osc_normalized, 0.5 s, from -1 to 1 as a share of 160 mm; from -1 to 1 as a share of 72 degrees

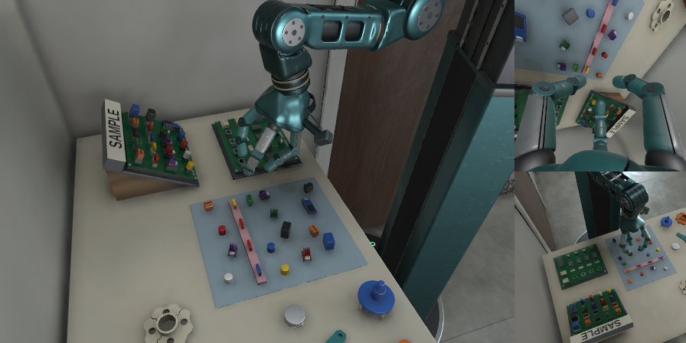R 314 149 912, 43 16 -89, 86 24 46, 46, tips 0 -33 153, 27 15 152, -26 15 152. Base. Camera 274 686 1370, 5 -74 -67, -100 -6 0

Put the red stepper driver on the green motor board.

[-0.485, 0.453, -0.076, 0.084, 0.273, -0.339, 0.80, 0.000, 0.056, -0.001, -0.036, -0.018, 0.000, 0.036, -0.018, 0.000, 0.000, 0.000, 0.000]
